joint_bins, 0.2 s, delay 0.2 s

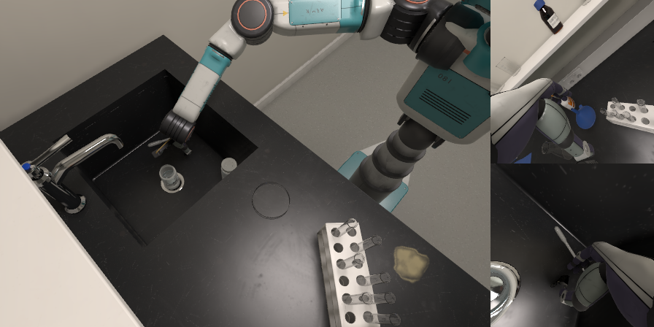R joints 91 52 -124 62 83 -73 113, 516 -518 36, -14 21 -97, -18 -97 -18, 40, tips 15 20 122, 23 75 123, 7 75 123, -9 31 78, -18 32 71. L joints 95 38 -45 101 63 -113 46, 559 180 502, 0 0 -100, -100 0 0, 93, tips 15 10 122, 21 -103 119, 4 -105 123, -13 -106 119, -28 -102 98. Torso joints 327. Camera 760 -22 898, -35 -32 -88, -70 71 2

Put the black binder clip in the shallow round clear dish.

127 127 128 127 128 129 128 104 128 130 128 129 126 128 128 127 128 128 128 128 128 128 128 128 128 128 128 128 128 128 255 128 128 128 128 128 128 128 128 128 128 128 128 128 128 128 128
